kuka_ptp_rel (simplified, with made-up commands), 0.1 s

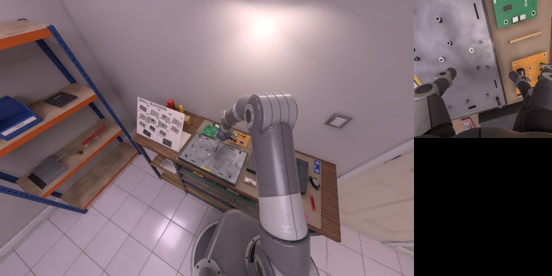R joints -36 46 0 94 -8 37 44, 565 364 953, 10 8 -99, 95 -32 7, 118, tips 0 -72 176, 30 124 157, 0 70 178, -30 119 162. Torso joints 880. Base. Head 28 52. Camera 7 192 1742, 54 29 -79, 47 -88 0

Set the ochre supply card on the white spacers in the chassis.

PTP_REL {A1 2.50, A2 1.00, A3 2.07, A4 -2.00, A5 -2.05, A6 2.15, A7 -7.17}
GRIP(119.4)
